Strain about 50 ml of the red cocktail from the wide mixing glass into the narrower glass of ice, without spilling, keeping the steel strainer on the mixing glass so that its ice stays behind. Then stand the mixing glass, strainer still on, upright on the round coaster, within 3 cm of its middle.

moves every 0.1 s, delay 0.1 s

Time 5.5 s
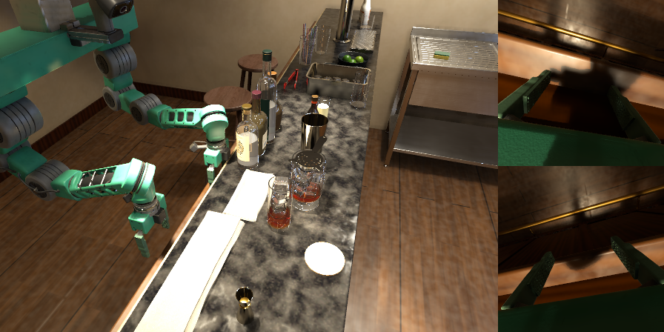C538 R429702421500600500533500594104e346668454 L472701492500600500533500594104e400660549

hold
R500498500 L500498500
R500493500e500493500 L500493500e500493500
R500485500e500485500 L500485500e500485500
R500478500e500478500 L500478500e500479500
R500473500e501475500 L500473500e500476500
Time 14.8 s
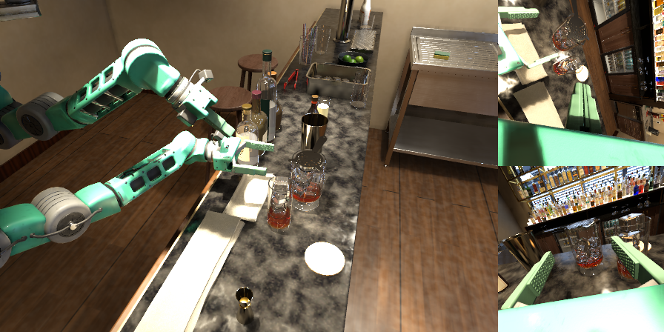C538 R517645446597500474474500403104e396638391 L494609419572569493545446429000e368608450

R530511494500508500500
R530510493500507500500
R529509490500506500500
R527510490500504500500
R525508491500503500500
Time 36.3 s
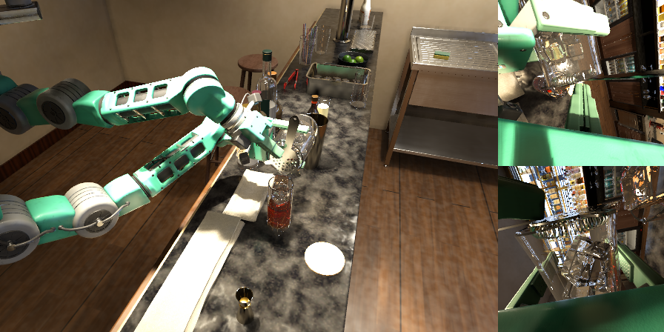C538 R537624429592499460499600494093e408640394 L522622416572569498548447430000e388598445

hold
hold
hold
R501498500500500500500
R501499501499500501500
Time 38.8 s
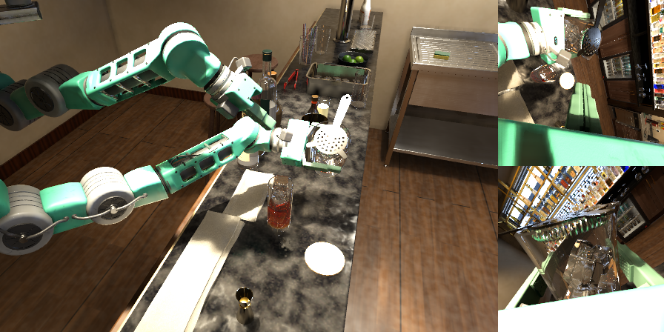C538 R561622422595499470474547416093e420629391 L516596410572569497548447430000e387585441

R504489470482495505500 L499484498e502495498
R502491469482495505500e493501487 L499490499e503500499
R500495467482496504500 L500495499
R497500467483495504500
R494509465486494503500
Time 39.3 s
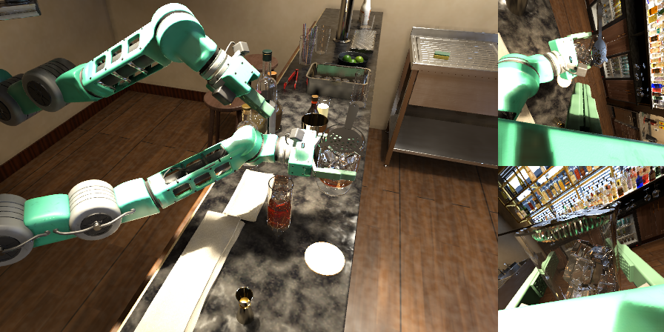C538 R562618407598500478479515403093e414631381 L515590409572569497548447430000e388583440

R493516464489494501500
R494528465493494501500
R493537469497493500500
R494544475499494500500
R495547482500496500500
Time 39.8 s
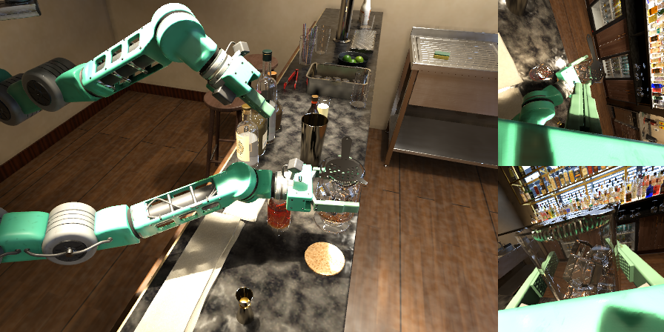C538 R559631390599500490490501401093e404639371 L515590409572569497548447430000e388583440

R497543489500498500500
R499534494500499500500
R500524497
R500515499
R501509499
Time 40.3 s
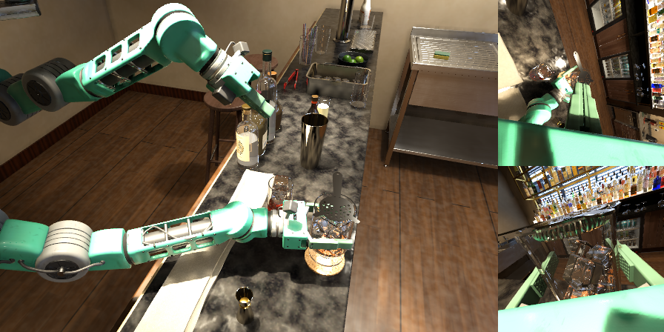C538 R557650386600500493493501400093e402647369 L515590409572569497548447430000e388583440

R501506500499500500500
R501503500
R501500500
hold
hold
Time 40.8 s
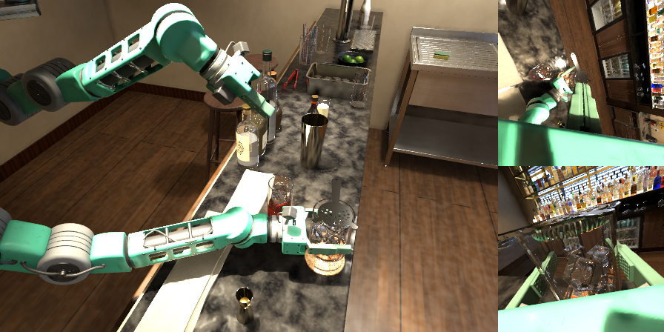C538 R557653386600500493493500400093e402648369 L515590409572569497548447430000e388583440

hold
hold
R500499499
hold
hold
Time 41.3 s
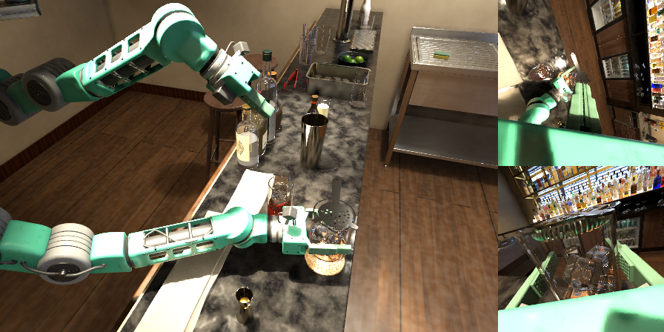C538 R557653386600500493493500400093e402648369 L515590409572569497548447430000e388583440

hold
hold
hold
hold
hold
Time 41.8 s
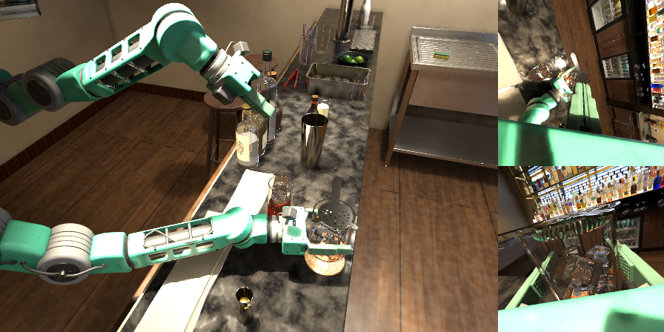C538 R557653386600500493493500400093e402648369 L515590409572569497548447430000e388583440

hold
hold
hold
hold
hold
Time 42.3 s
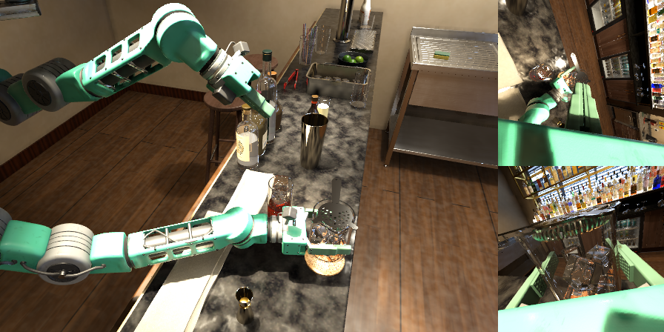C538 R557653386600500493493500400093e402648369 L515590409572569497548447430000e388583440

hold
R501501500500500500511
hold
hold
hold
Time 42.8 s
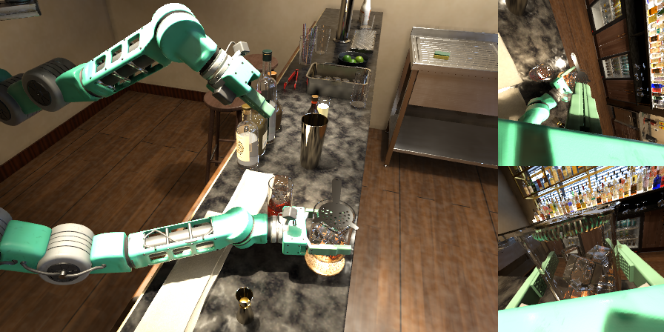C538 R557653386600500493493500400093e402648369 L515590409572569497548447430000e388583440

R500501500
hold
R499501500
R496500500
R492499501
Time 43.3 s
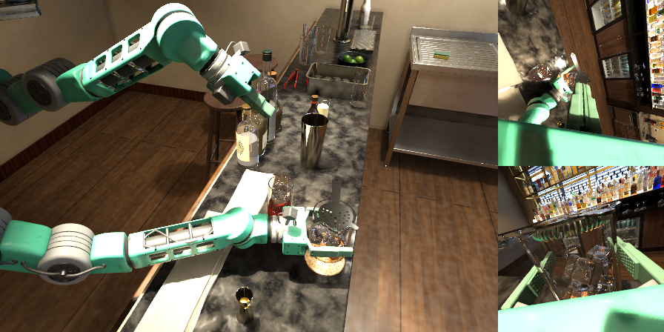C538 R557653386600500493493500400104e402648369 L515590409572569497548447430000e388583440

R486498502500499500500
R480497502
R475495502500498500500
R471493502500498500500
R468491501500498500500
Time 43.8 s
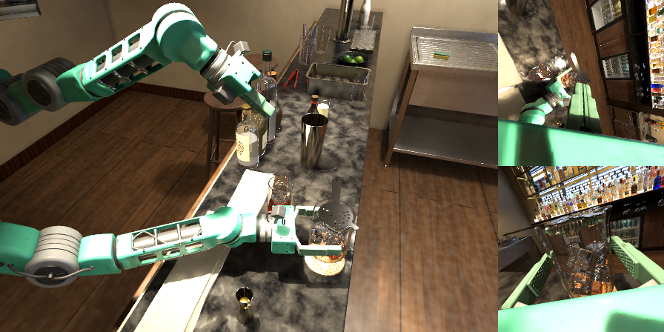C538 R548651386600500495495500400104e391649367 L515590409572569497548447430000e388583440

R466489501500498500500
R464487501500498500500
R463485501500498500500
R462484500500498500500
R464484499
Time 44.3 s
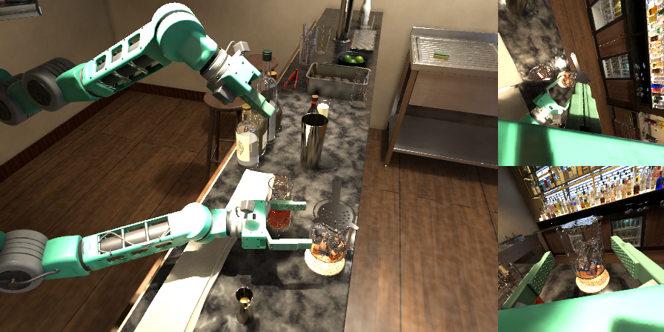C538 R530645387600501498498500400104e374646363 L515590409572569497548447430000e388583440

R472487499500499499500
R482491500500499499500
R492495500
hold
hold
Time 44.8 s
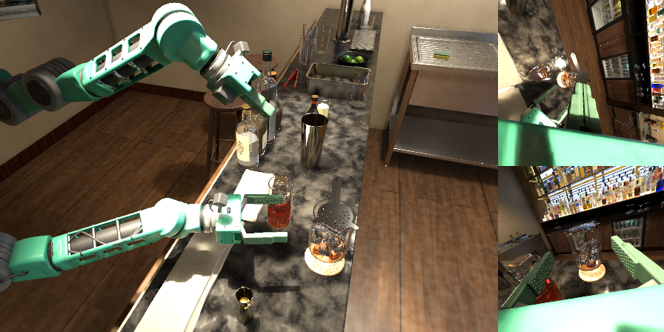C538 R520640387600500500500500400104e366644361 L515590409572569497548447430000e388583440

R500499500 L500499501500500500540
R498498500 L497498501500500500540
R495495500 L494497502500500500540
R489491500 L490495503500500500540
R485486500 L486492505500500500540
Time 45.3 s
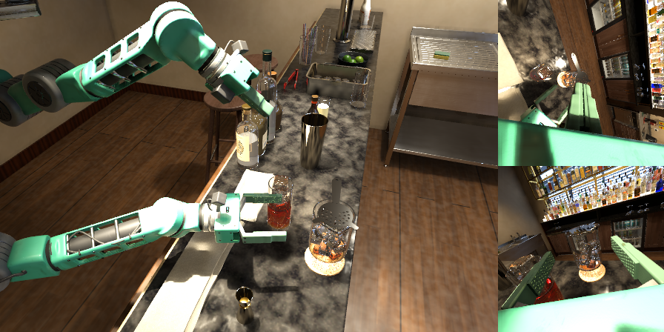C538 R519639387600500500500500400104e364643360 L514589410572569497548447430002e387585441

R480482500e483497494 L481490507500500500540
R476480500 L478489509500500500540
R474478500 L476488509500500500540
R475477500 L476486509500500500540
R478480500 L479489507500500501540
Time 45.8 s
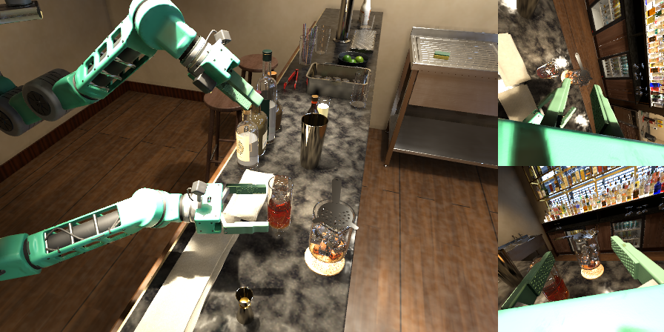C538 R507629386600500500500500400104e354639356 L503584414572569497548447430045e382592442

R482483500 L483491507500500501540
R488488500 L488493505500500500540
R492492500 L492495504500500500537
L496498501
R499498500
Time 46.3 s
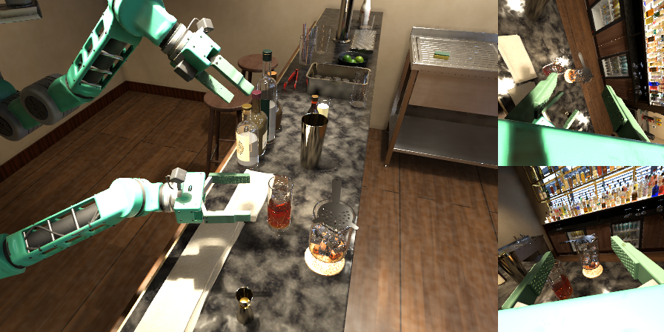C538 R500623386600500500500500400104e350641354 L496580416572569497548447430090e380594443

R500500500
L500500500
hold
hold
hold
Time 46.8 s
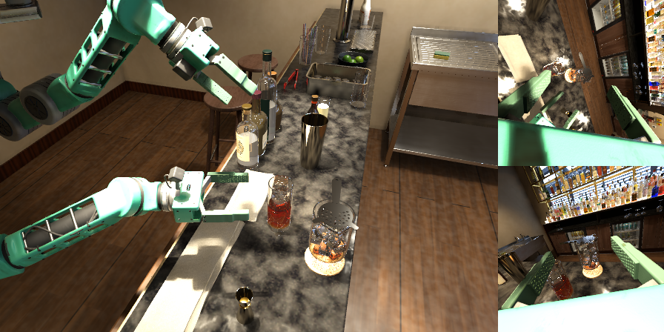C538 R500623386600500500500500400104e350641354 L496580416572569497548447430104e380594443

L499500500
hold
hold
hold
hold
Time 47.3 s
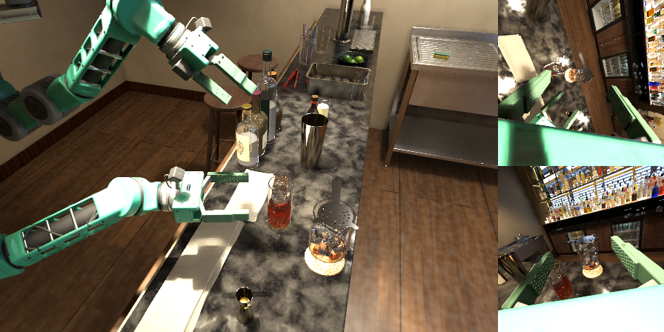C538 R500623386600500500500500400104e350641354 L496580416572569497548447430104e380594443

hold
hold
hold
hold
hold
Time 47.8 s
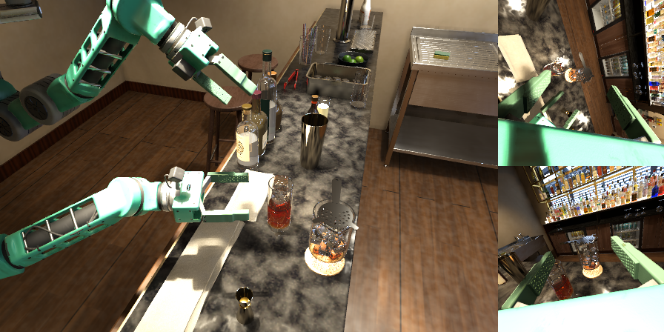C538 R500623386600500500500500400104e350641354 L496580416572569497548447430104e380594443

hold
hold
hold
hold
hold
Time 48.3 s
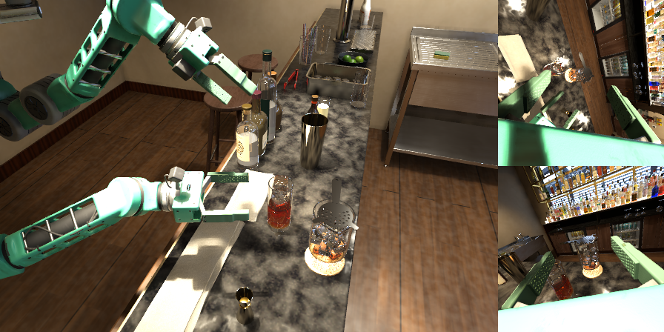C538 R500623386600500500500500400104e350641354 L496580416572569497548447430104e380594443

hold
hold
hold
hold
hold
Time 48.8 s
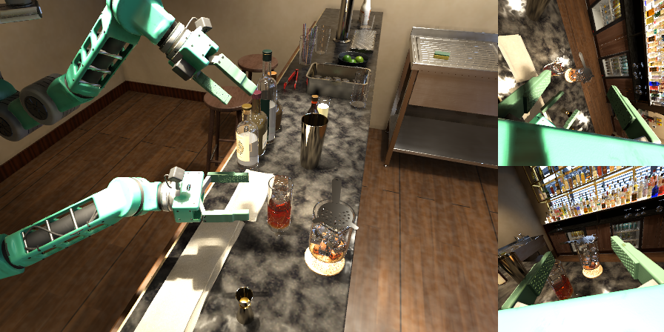C538 R500623386600500500500500400104e350641354 L496580416572569497548447430104e380594443

done
